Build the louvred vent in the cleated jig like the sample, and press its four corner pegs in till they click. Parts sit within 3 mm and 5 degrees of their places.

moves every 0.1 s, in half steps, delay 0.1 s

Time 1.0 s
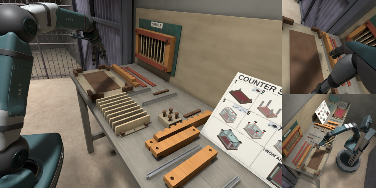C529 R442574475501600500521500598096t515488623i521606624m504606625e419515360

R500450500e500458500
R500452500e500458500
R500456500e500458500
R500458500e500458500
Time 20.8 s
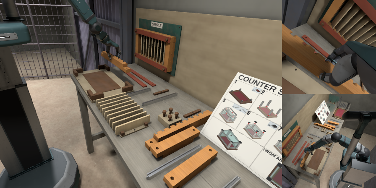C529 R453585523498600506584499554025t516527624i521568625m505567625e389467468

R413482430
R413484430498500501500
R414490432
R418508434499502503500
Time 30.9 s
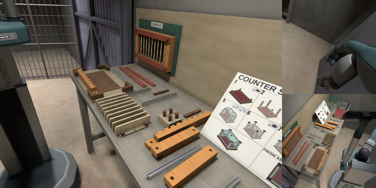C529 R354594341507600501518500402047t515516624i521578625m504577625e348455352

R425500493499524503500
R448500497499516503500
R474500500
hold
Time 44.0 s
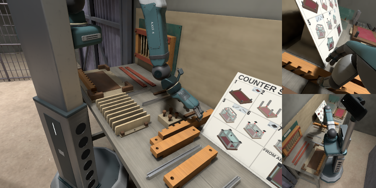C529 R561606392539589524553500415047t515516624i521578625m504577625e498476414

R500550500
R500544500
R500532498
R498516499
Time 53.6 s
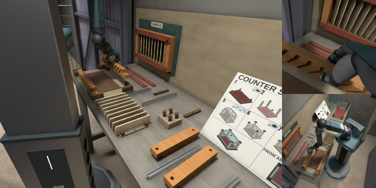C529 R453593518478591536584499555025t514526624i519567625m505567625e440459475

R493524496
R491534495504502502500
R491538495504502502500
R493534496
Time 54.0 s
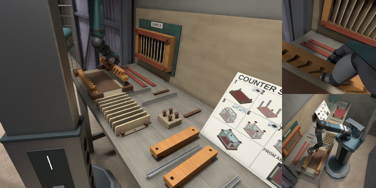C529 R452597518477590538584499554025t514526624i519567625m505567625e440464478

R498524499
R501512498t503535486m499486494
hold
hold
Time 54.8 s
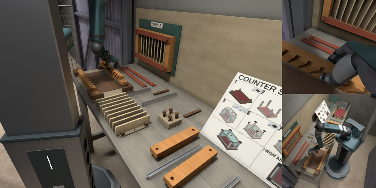C529 R451603517477590538584499554025t514526624i519567625m502567625e441470480

R500506500
R500510500
R500510500
R501510498
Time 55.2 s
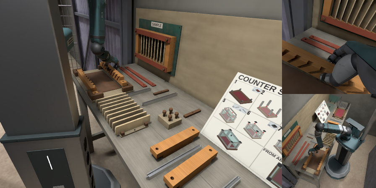C529 R451604517477589538584499554025t514526624i519567625m502567625e441471481

R501510498
R501510498
R502510501
R505506503
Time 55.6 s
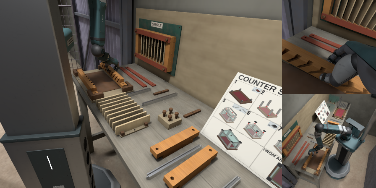C529 R451607517477589538584499554025t514526624i519567625m502567625e442474481

R507502504
R509498505498500499500
R512498504t503535486
R513498505499500497500
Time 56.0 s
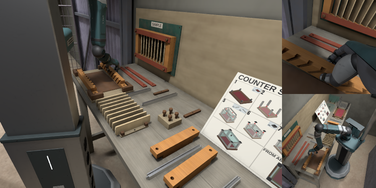C529 R452608518477590538584499554025t514526624i519567625m502567625e442475482

R512498499
R508498493496500498500
R508502493
R506504492
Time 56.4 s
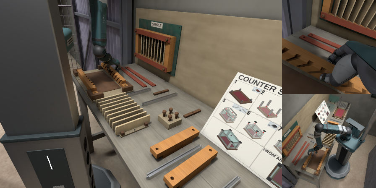C529 R454608518478590537584499554025t513526624i519566625m502567625e443474481

R505508496
R504510497
R502510496
R501510498
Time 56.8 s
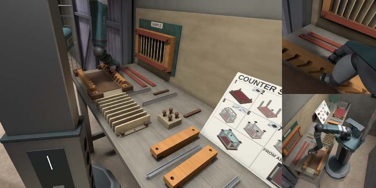C529 R454610518478591536584499554025t514526624i519566625m502566625e444476481

R501510498t502536485i501476491
R501510498
R500510500502502501500
Rt501536485i499478492
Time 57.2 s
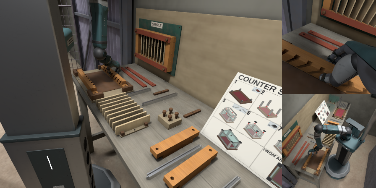C529 R454612518478590536584499554025t514526624i521566625m502566625e444478482

hold
hold
R500498500
hold
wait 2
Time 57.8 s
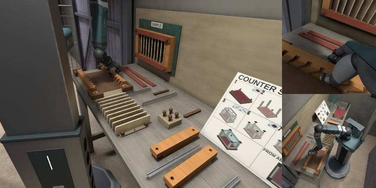C529 R454612518478590537585499553025t514526624i521566625m502566625e444479482

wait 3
R500498500
R500500500t501528490i500483494m501491496
Rt500510498i500494499m500497499
Rt500499500i500501500m500501500
Rt500497500i500503500m500503500
Rt500496500i500505500m500505500
Rt500486500i500516500m500515500
Rt501487500i500512500m501512500
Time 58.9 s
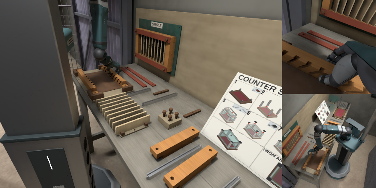C529 R454612518478590537585499553033t514522624i521569625m502570625e444479482

Rt501493500
Rm501502500
Rt500501500m501500500
R500496500t500501500
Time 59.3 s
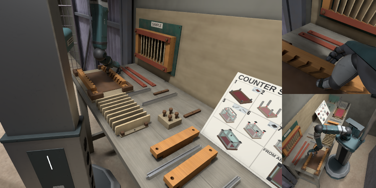C529 R454612518478590537585499553055t515511624i521581625m503582625e444479482

R500482500
R500462500
R502434501501498498500
R505418503499496497500
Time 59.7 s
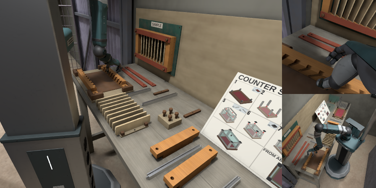C529 R454607518478590537585499553054t515512624i521581625m504581625e443475481

R515428514494490490500
R525450526489480481500
R533476533488476476500
R534492533488474476500
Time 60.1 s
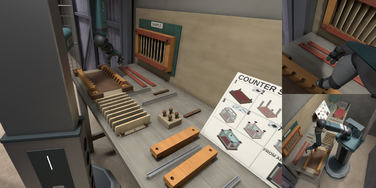C529 R458594521484594531578493562054t515512624i521581625m504581625e441461476

R535498532488474476500
R535498532488474476500
R536498530488476476500
R536498530488476476500
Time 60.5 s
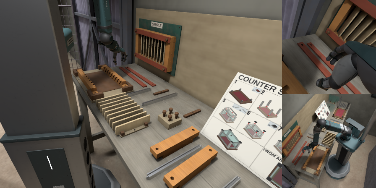C529 R466593528496598520563487576054t515512624i521581625m504581625e442460475

R537498528488474476500
R538498526488474476500
R538498526488476476500
R538498526488476476500
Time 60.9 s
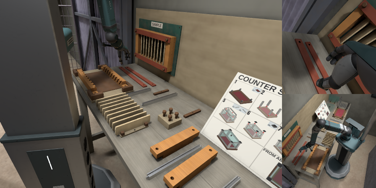C529 R475593533511599511546485588054t515512624i521581625m504581625e444462475

R538500526486474475500
R539500525486474475500
R539500525488476476500
R541498526488476476500
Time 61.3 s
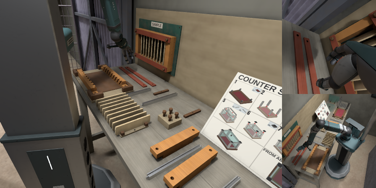C529 R483593539528596505526487596054t515512624i521581625m504581625e445465476

R540500523486476475500
R541500521486476475500
R539500520488478476500
R536500518489480478500
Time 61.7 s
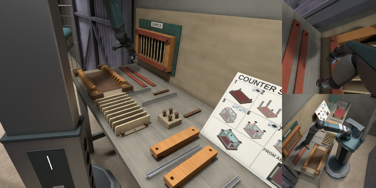C529 R493593544544590502507494600054t515512624i521581625m504581625e447469476

R527500514492486485500
R518500509494490490500
R510500503496494494500
hold
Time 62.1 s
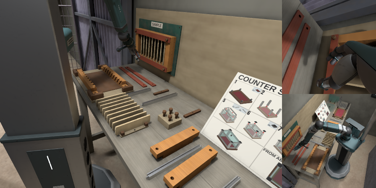C529 R498593546553585502496500600054t515512624i521581625m504581625e449472477

hold
hold
B498500501
B494500503
B488500507
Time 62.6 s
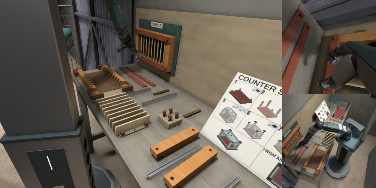C529 R498593546553584502496500600054t515512624i521581625m504581625e449472477

R499498497 B481500511
B473500514
B467499518
B461499521
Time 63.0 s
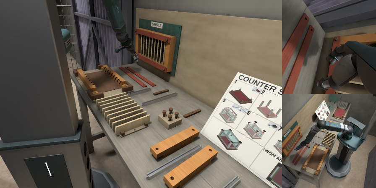C529 R495593540553584504493500600054t515512624i521581625m504581625e448472470

R497500501 B455499523
B450499525
B445499530
B440498533
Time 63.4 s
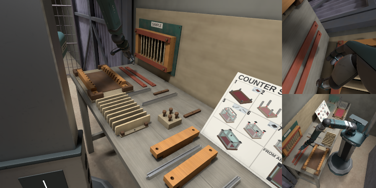C529 R487593527553585508485500599054t515512624i521581625m504581625e446472455

B436498535
B433498536
B431498536
B429497538
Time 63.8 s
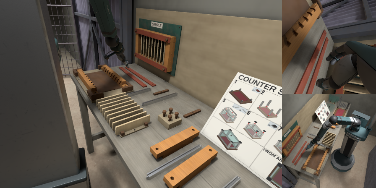C529 R479593508552585513475500597054t515512624i521581625m504581625e445472432

B427497539
B425497539
B424497539
B425497540
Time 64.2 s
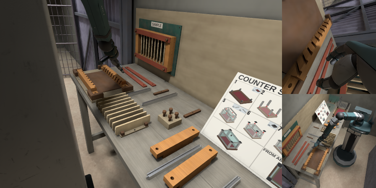C529 R471593485550584519464500593054t515512624i521581625m504581625e447472406

B427497539
R498500501 B428497538
B430497536
B433498535
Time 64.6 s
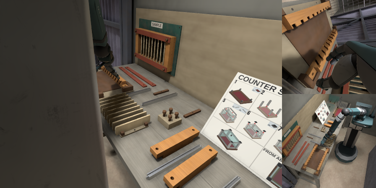C529 R467593461547584525453500588054t515512624i521581625m504581625e451472380

B437498533
B440498532
B444498530
B450498526
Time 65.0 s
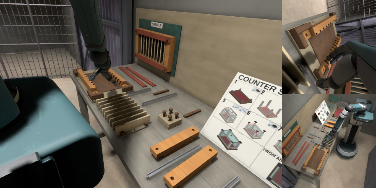C529 R465593441545585530444500583054t515512624i521581625m504581625e458472358

B455499523
R499502503 B461499519
B467499517
R501500502 B474499515
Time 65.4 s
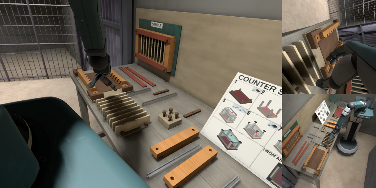C529 R466592427542585533439500579054t515512624i521581625m504581625e465472343

B480499510
B487499506
B493499504
B495499501
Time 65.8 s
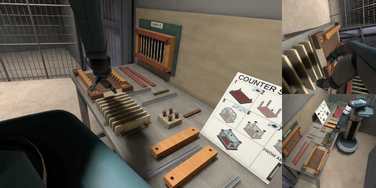C529 R467592421542584534437500578054t515512624i521581625m504581625e468472336

B488499500
B476499497
B463500492
B453500485
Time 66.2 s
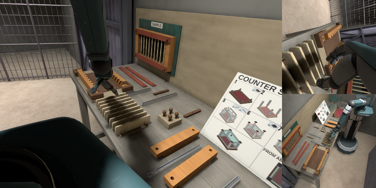C529 R471593416542584534437501577054t515512624i521581625m504581625e472472332

B445501484
B439501483
B434501483
B432501484
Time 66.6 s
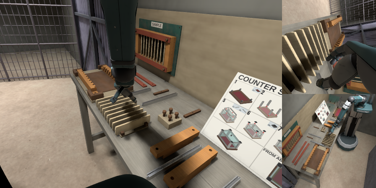C529 R494593400543584532440500580054t515512624i521581625m504581625e491472317

B432502483
B435502484
B440502487
B447501490
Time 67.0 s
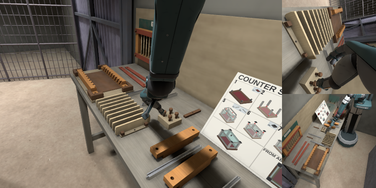C529 R521592379544585530443500582054t515512624i521581625m504581625e514472296

B456501491
B466501493
B478501495
B489501500
